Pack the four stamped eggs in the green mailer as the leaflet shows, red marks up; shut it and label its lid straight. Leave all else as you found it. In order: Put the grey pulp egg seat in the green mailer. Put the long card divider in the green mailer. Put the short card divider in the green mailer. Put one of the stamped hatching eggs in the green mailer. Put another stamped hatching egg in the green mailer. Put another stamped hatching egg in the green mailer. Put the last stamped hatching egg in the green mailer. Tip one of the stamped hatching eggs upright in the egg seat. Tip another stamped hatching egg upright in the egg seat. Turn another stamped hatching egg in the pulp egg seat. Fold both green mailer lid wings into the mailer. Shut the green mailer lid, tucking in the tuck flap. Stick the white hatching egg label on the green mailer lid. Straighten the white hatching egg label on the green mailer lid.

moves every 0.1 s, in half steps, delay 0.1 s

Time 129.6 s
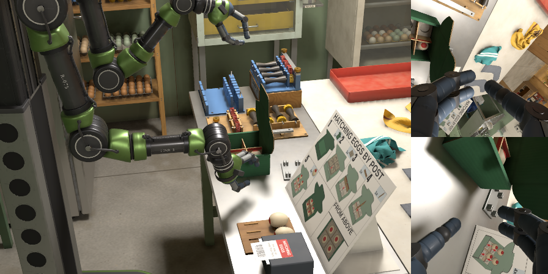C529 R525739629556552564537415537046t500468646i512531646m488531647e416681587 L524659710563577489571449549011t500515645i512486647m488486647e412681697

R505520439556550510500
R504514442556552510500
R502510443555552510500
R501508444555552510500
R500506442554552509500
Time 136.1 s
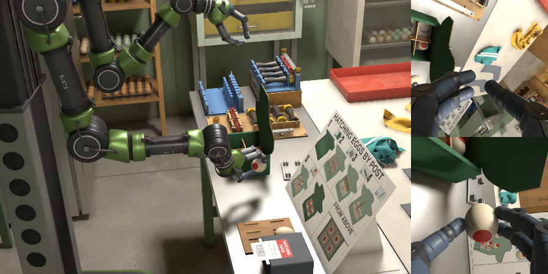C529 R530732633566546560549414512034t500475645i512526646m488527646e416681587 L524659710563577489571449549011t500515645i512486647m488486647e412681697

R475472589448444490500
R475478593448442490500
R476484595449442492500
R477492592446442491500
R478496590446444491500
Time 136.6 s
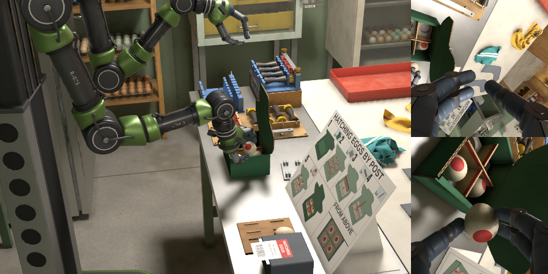C529 R524728652543567561526426562034t500475645i512526646m488527646e424679594 L524659710563577489571449549011t500515645i512486647m488486647e412681697

R478502585446444491500
R479504582445446490500
R477504579443446489500
R477504574443448489500
R476502573442448487500
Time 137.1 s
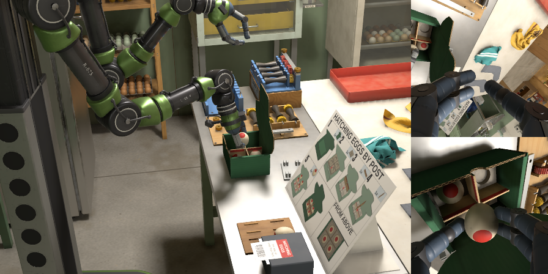C529 R520730670527586543489459590034t500475645i512526646m488527646e434674608 L524659710563577489571449549011t500515645i512486647m488486647e412681697

R476506568444450488500
R478516558451456487500
R481526546461464489500
R487522527476478492500
Rt500507499i500493498
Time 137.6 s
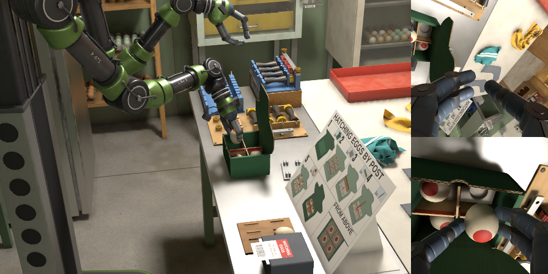C529 R515734683525596516457496590034t500475645i512526646m488527646e438666624 L524659710563577489571449549011t500515645i512486647m488486647e412681697

R496502500497496499500
hold
hold
R500508496500506500500
R500516496498510501500
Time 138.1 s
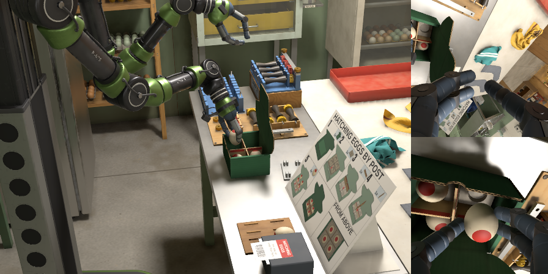C529 R515735684525596514454499589034t500474645i512526646m488526646e438665626 L524659710563577489571449549011t500515645i512486647m488486647e412681697

R500518496
R498514496
R498508496
Rt500506499i500495499m500495499
Rt500502500i500498500m500498500
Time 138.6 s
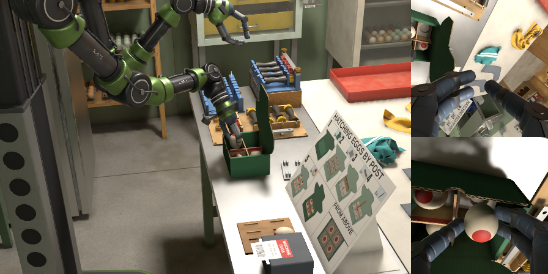C529 R515738683525596512458499591035t500474646i512526646m488526646e440663628 L524659710563577489571449549011t500515645i512486647m488486647e412681697

Rt500499500i500501500m500501500
Rt500498500i500502500m500502500
Rt500498500i500503500m500503500
hold
Rt500497500i500501500m500501500
hold
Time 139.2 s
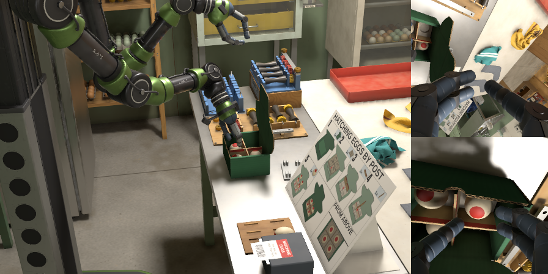C529 R515738683525596512458499591040t500472646i512529646m488529646e440663628 L524659710563577489571449549011t500515645i512486647m488486647e412681697

hold
Ri500501500
hold
hold
hold
hold
R498498496
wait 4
R496498497t500499499i500501500m500502500
R496492497
R496482497t500499500
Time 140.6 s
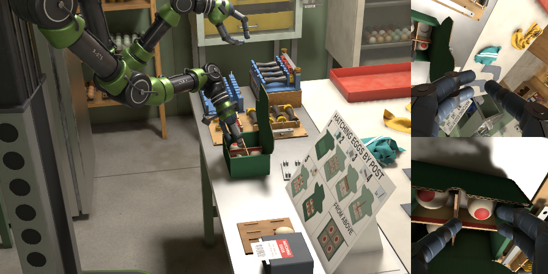C529 R515738683525596512458499591043t500469646i512530646m488530646e440663628 L524659710563577489571449549011t500515645i512486647m488486647e412681697

R497464499
R500450496502502499500
R511450472519516502500
R522462446536532504500
R528482423550544506500
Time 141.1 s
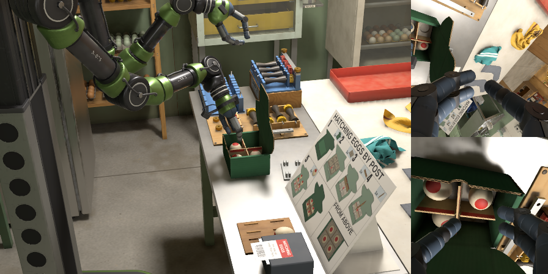C529 R516731682525596514460497591046t500468646i512530646m488531646e438665625 L524659710563577489571449549011t500515645i512486647m488486647e412681697

R528494414555548506500
R525500411557550507500
R522500410557552507500
R518500412557552507500
R516500411555552508500
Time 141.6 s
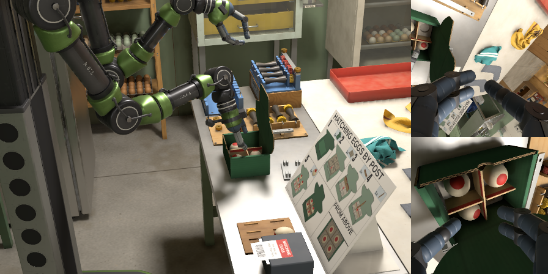C529 R522729665531586541494459591046t500468646i512530646m488531646e434674607 L524659710563577489571449548011t500515645i512486647m488486647e412681697

R513500410555550508500
R512500409555552508500
R512504409555552508500
R512510409556552510500
R514518408558550509500
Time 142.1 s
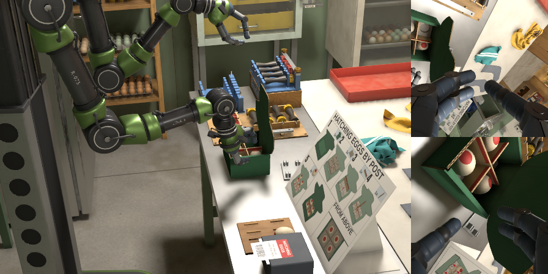C529 R525729647546566559528426561046t500468646i512530646m488531646e424679593 L524659710563577489571449549011t500515645i512486647m488486647e412681697

R515526410558550509500
R513532410555552508500
R512536413555552508500
R511536416554552509500
R510534419554554509500
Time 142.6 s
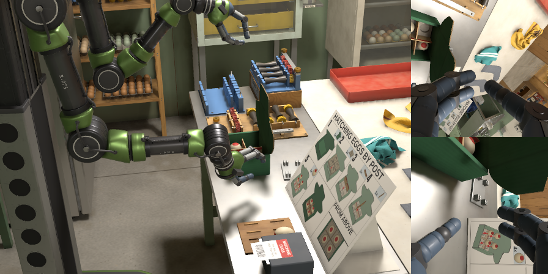C529 R529734627566544561548413511046t500468646i512530646m488531646e416681587 L524659710563577489571449549011t500515645i512486647m488486647e412681697

R510528419554554509500
R507522420553554507500
R505518421553556507500
R502514420553556507500
R501510419553556507500
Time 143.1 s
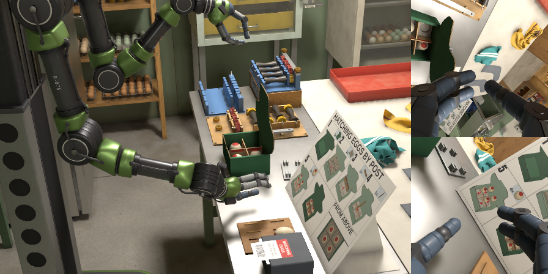C529 R532740609586527544546423457046t500468646i512530646m488531646e411681584 L524659710563577489571449548011t500515645i512486647m488486647e412681697

R499510418553556507500
R495510415552556505500
R492512414552556505500
R491514411552554505500
R492516410553554507500
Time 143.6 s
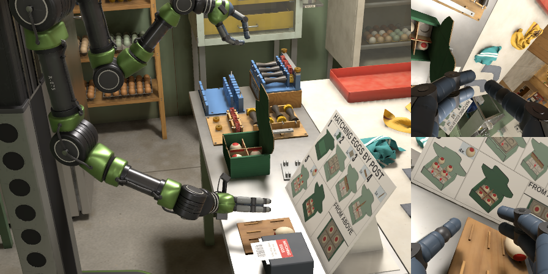C529 R532742591597520514522450416046t500468646i512530646m488531646e407682584 L524659710563577489571449548011t500515645i512486647m488486647e412681697

R500520417550550506500
R510522427543544505500
R511516452526528503500
R507506474512514501500
hold
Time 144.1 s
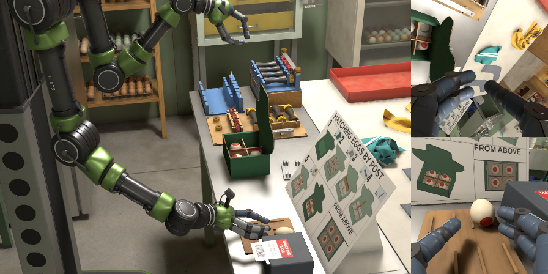C529 R533746573596524487492482402046t500468646i512530646m488531646e409681583 L524659710563577489571449548011t500515645i512486647m488486647e412681697

R497498499
hold
hold
hold
R499498503
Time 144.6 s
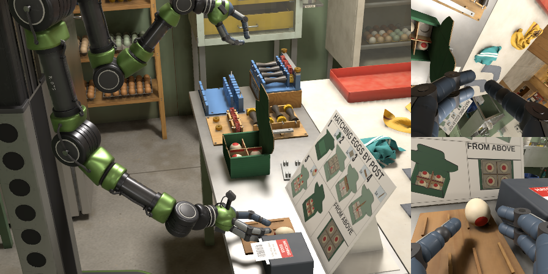C529 R533747572596524486490484402046t500468646i512530646m488531646e410681583 L524659710563577489571449549011t500515645i512486647m488486647e412681697

R500498504
hold
hold
hold
R521512498
R545522495501500502500
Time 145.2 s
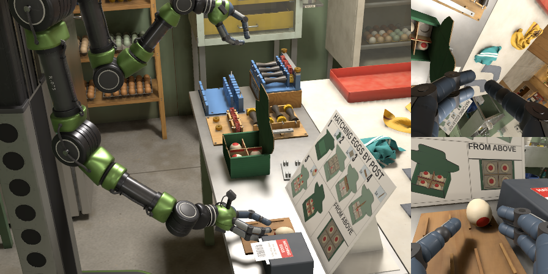C529 R533747573596524486490484402046t500468646i512530646m488531646e409681583 L524659710563577489571449548011t500515645i512486647m488486647e412681697

R555524494
R549520495
R532512497
R519504497
R508500498
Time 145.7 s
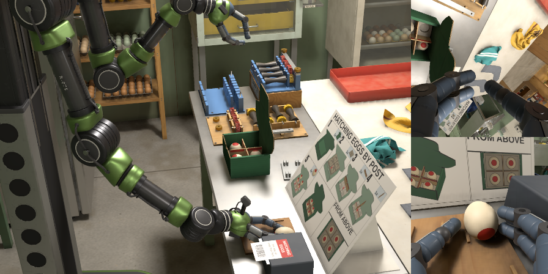C529 R543751572596525486490484402046t500468646i512530646m488531646e423679580 L524659710563577489571449548011t500515645i512486647m488486647e412681697

hold
R500498500
Rt500504500i500497500m500496500
Rt500505500i500496500
Rt500505500i500496500m500496500
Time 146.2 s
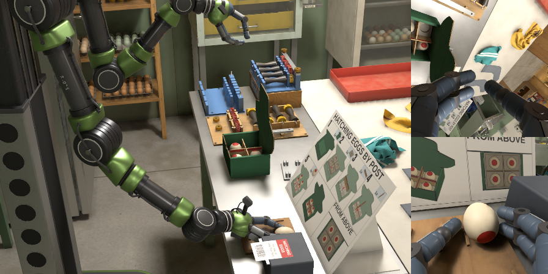C529 R544751572596525486490484402042t500470646i512529646m488530646e425679579 L524659710563577489571449548011t500515645i512486647m488486647e412681697

Rt500505500i500496500m500496500
Rt500500499i500496500m500501500
Rt500503499i500499500m500499500
Rt500506498i500497499m500496499
Rt500509498i500496499m500494499
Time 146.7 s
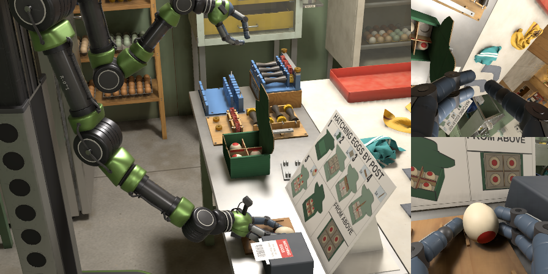C529 R544751572596525486490484402038t500472645i512527647m488528647e425679579 L524658710563577489571449548011t500515645i512486647m488486647e412681697

Rt500506499m500495499
hold
hold
R498494501t500506499
R498488501
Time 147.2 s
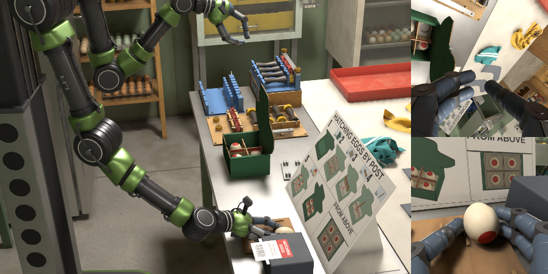C529 R544751572596525486490484402037t500473645i512527646m488528646e425679579 L524659710563577489571449548011t500515645i512486647m488486647e412681697

R498478501i500495499m500495499
R497468504499498498500
R495456516490490498500m500494499
R493444535479480495500t500507498i500494499
R488440560464468491500t500508498m500493499
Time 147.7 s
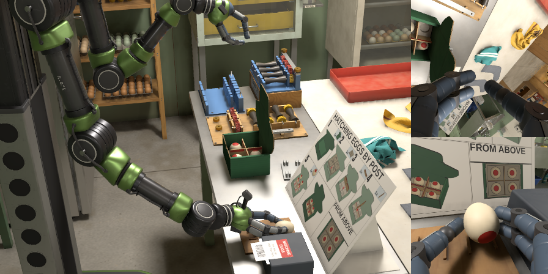C529 R544746573596524488493481402036t500474645i512527646m488528646e421680581 L524659710563577489571449548011t500515645i512486647m488486647e412681697

R483442578453458490500
R478450590444452488500i500493498
R475456591442450487500
R473464592442448487500
R470470591440448488500
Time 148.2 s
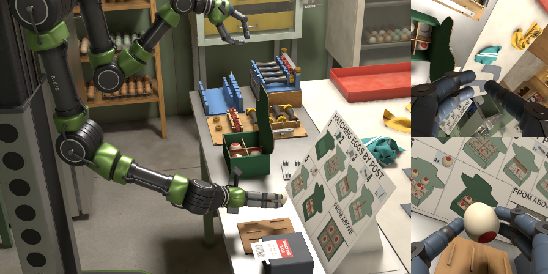C529 R540734591598517513520446418036t500474645i512526646m488528647e412681584 L524659710563577489571449549011t500515645i512486647m488486647e412681697

R467474591442448487500
R466478591442448487500
R465478594444448486500
R466478598446446487500
R465480603448444486500
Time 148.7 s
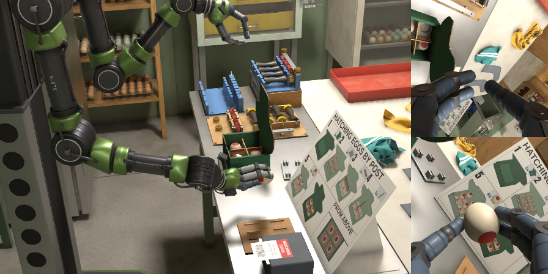C529 R533729612589520542537416461036t500474645i512526646m488528647e407682585 L524659710563577489571449549011t500515645i512486647m488486647e412681697

R466482605450442485500
R466484609451442482500
R469486612453440481500
R470490614453440481500
R475494614453440483500
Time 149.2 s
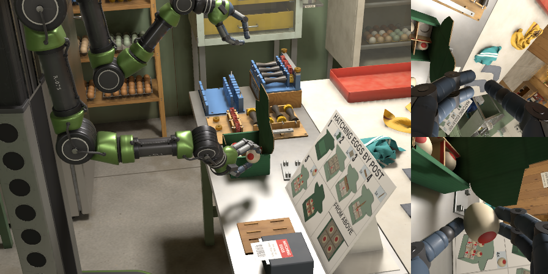C529 R526726636568531567532406511036t500474645i512526646m488528647e409681586 L524659710563577489571449549011t500515645i512486647m488486647e412681697

R478498612453440483500
R484502609453440481500
R492506603453440481500
R497508596452442480500
R506508587449444479500
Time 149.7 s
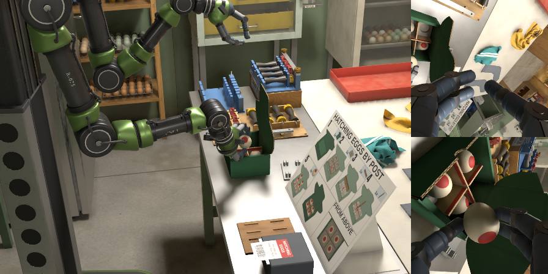C529 R522727660540550577505415553036t500474645i512526646m488528647e420680592 L524659710563577489571449549011t500515645i512486647m488486647e412681697

R511510580447446480500
R519508573446448478500
R524506569446448478500
R527502562444450479500
R528502555445452481500
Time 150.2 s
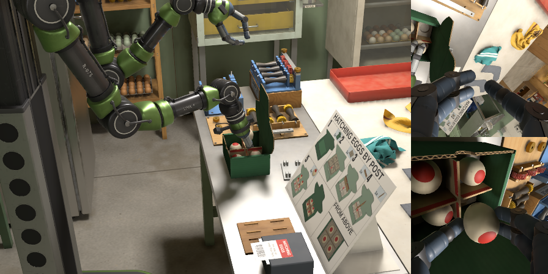C529 R526731677521574564467444576036t500474645i512526646m488528647e435674605 L524659710563577489571449549011t500515645i512486647m488486647e412681697

R525512545451456482500
R520522535459464485500
R510520520474478489500
hold
R498502501496496497500
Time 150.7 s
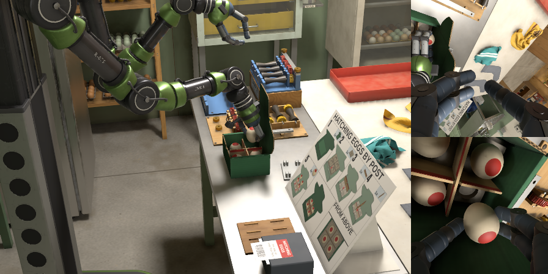C529 R530734685515589543441473576036t500474645i512526646m488528647e446664620 L524659710563577489571449549011t500515645i512486647m488486647e412681697

hold
hold
R497510499502500499500
R497520499
R497522499
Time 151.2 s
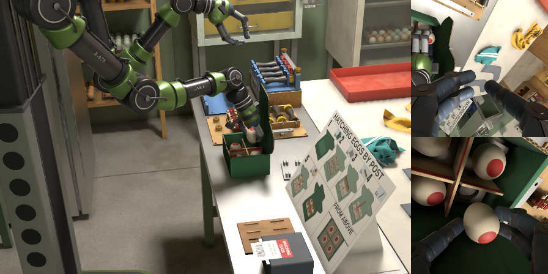C529 R530736685515589542440474576036t500474645i512526646m488528647e446664621 L524659710563577489571449549011t500515645i512486647m488486647e412681697

R497514499502500499500
R497508499
Rt500506499i500495499m500495499
Rt500502500i500498500m500498500
Rt500499500i500501500m500501500
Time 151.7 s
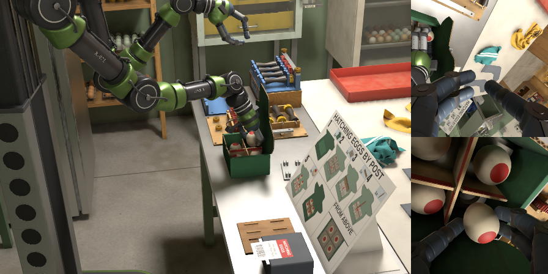C529 R530739685515589543440474576036t500473645i512526646m488528647e446663621 L524659710563577489571449549011t500515645i512486647m488486647e412681697

Rt500498500i500502500m500502500
Ri500502500m500502500
Rm500502500
Rt500498500m500501500
Ri500501500m500499500
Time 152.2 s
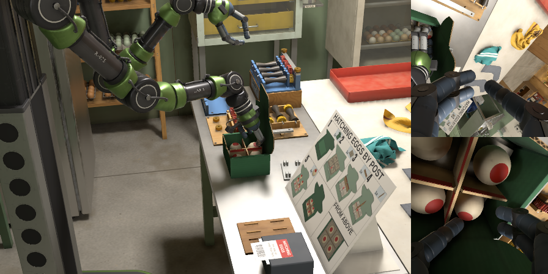C529 R530738686515589543440474576041t500471646i512528646m488530647e446663621 L524659710563577489571449549011t500515645i512486647m488486647e412681697

Rm500499500
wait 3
R498498496
R497498495
hold
hold
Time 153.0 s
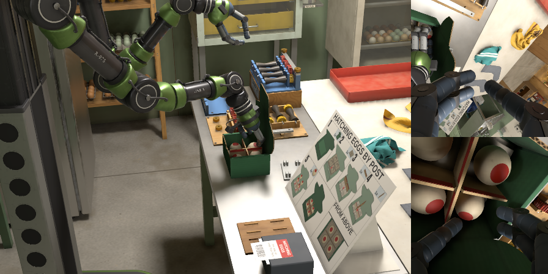C529 R530739685515589543440474576042t500470646i512529646m488529647e446663621 L524659710563577489571449549011t500515645i512486647m488486647e412681697

hold
R497490499499498498500t500498500i500502500m500502500
R498480501
R498462501
R493448499
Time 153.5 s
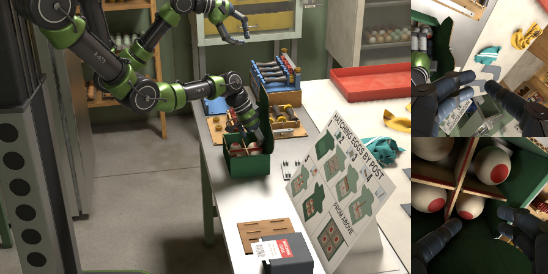C529 R530737685516589543439475575045t500468646i512530646m488530647e446664621 L524659710563577489571449549011t500515645i512486647m488486647e412681697

R471436497
R445434492
R421438486
R415446483
R437466487
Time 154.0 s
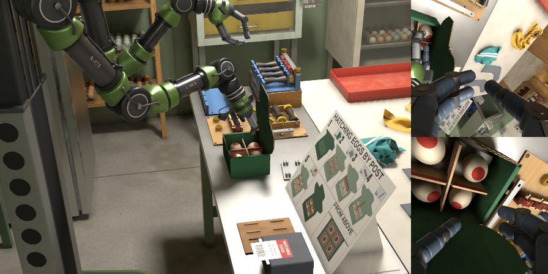C529 R523725685516589543439475575046t500468646i512531646m488531647e438669616 L524659710563577489571449549011t500515645i512486647m488486647e412681697

R467484492
hold
hold
hold
hold
